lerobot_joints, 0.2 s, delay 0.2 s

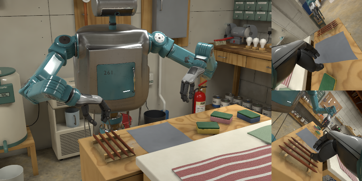R joints 62 34 -35 78 103 -92 -67, 520 -163 135, -5 29 -96, -16 94 29, 20, tips 15 28 124, 21 62 125, 4 64 125. L joints 44 54 -19 120 81 -85 -12, 454 244 159, 0 0 -100, -57 82 0, 31, tips 15 -24 124, 21 -69 125, 4 -70 125. Torso joints 252. Base. Camera 1499 -328 560, -91 29 -30, 30 95 -1
{"right_j1.pos": 62.4, "right_j2.pos": 33.5, "right_j3.pos": -34.8, "right_j4.pos": 77.7, "right_j5.pos": 103.0, "right_j6.pos": -92.1, "right_j7.pos": -67.0, "right_grip.pos": 21, "right_thumb_x.pos": 15.4, "right_thumb_y.pos": 28.0, "right_thumb_z.pos": 123.7, "right_index_x.pos": 21.0, "right_index_y.pos": 62.0, "right_index_z.pos": 124.8, "right_middle_x.pos": 4.2, "right_middle_y.pos": 64.3, "right_middle_z.pos": 125.3, "left_j1.pos": 44.3, "left_j2.pos": 54.2, "left_j3.pos": -18.6, "left_j4.pos": 120.2, "left_j5.pos": 80.8, "left_j6.pos": -85.2, "left_j7.pos": -11.8, "left_grip.pos": 32, "left_thumb_x.pos": 15.3, "left_thumb_y.pos": -23.6, "left_thumb_z.pos": 124.4, "left_index_x.pos": 21.0, "left_index_y.pos": -68.6, "left_index_z.pos": 124.9, "left_middle_x.pos": 4.3, "left_middle_y.pos": -70.1, "left_middle_z.pos": 125.2, "t1.pos": 252.0, "forward.pos": 0.0, "left.pos": 0.0, "turn_left.pos": 0.0}

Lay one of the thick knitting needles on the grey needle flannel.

{"right_j1.pos": 62.3, "right_j2.pos": 33.6, "right_j3.pos": -34.7, "right_j4.pos": 77.6, "right_j5.pos": 103.1, "right_j6.pos": -92.2, "right_j7.pos": -67.2, "right_grip.pos": 19, "right_thumb_x.pos": 14.6, "right_thumb_y.pos": 30.6, "right_thumb_z.pos": 124.7, "right_index_x.pos": 21.0, "right_index_y.pos": 62.9, "right_index_z.pos": 125.5, "right_middle_x.pos": 4.2, "right_middle_y.pos": 63.3, "right_middle_z.pos": 125.0, "left_j1.pos": 49.6, "left_j2.pos": 45.0, "left_j3.pos": -27.3, "left_j4.pos": 110.1, "left_j5.pos": 82.7, "left_j6.pos": -87.5, "left_j7.pos": -29.8, "left_grip.pos": 33, "left_thumb_x.pos": 15.3, "left_thumb_y.pos": -23.1, "left_thumb_z.pos": 124.5, "left_index_x.pos": 21.0, "left_index_y.pos": -70.6, "left_index_z.pos": 124.9, "left_middle_x.pos": 4.3, "left_middle_y.pos": -69.7, "left_middle_z.pos": 125.4, "t1.pos": 252.0, "forward.pos": 0.0, "left.pos": -0.1, "turn_left.pos": 0.0}
